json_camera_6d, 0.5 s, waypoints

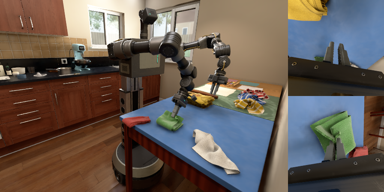R 179 117 806, -41 91 -9, -59 -34 -73, 5. L 475 -20 926, -27 95 14, 59 27 -76, 13. Base. Camera 1266, 2 -94 -33
{"right": {"position": [0.179, 0.117, 0.806], "rotation": [0.694, 0.252, -0.674, -0.590, -0.338, -0.733], "gripper": 0.005}, "left": {"position": [0.475, -0.020, 0.926], "rotation": [0.764, 0.120, 0.634, 0.588, 0.274, -0.761], "gripper": 0.013}, "base": [0.000, 0.000, 0.000]}

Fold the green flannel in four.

{"right": {"position": [0.180, 0.133, 0.816], "rotation": [0.700, 0.248, -0.670, -0.558, -0.394, -0.730], "gripper": 0.000}, "left": {"position": [0.474, -0.021, 0.927], "rotation": [0.765, 0.118, 0.633, 0.587, 0.278, -0.760], "gripper": 0.013}, "base": [0.000, 0.000, 0.000]}
